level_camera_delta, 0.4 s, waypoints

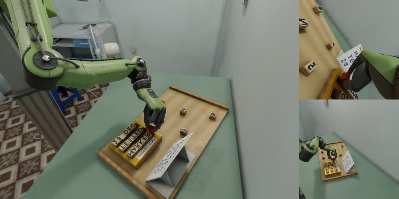R -31 465 398, -23 85 -47, 78 -13 -61, 8, tips 15 30 124, 16 61 125, 7 45 62, -10 43 56. Base. Camera 1361, -5 64 76, 100 8 0

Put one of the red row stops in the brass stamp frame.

R498514497502502500492t502515496i502485495m500500500r500500500
